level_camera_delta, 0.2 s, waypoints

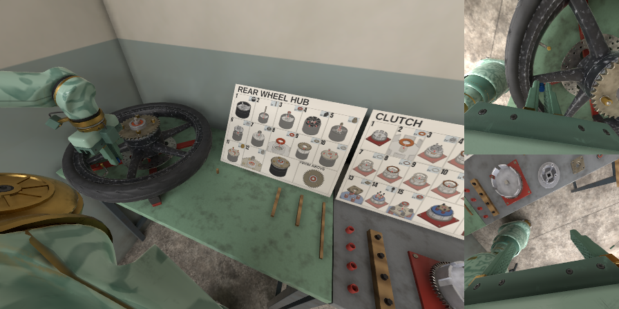R 522 189 -167, 0 100 1, 82 1 -57, 110. L -346 375 358, 1 100 0, 19 0 98, 11. Base. Head 35 45. Camera 530, 0 71 71, 100 0 0

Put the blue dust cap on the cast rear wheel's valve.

R500500500 L459500508500484501496 B500500500 E499500
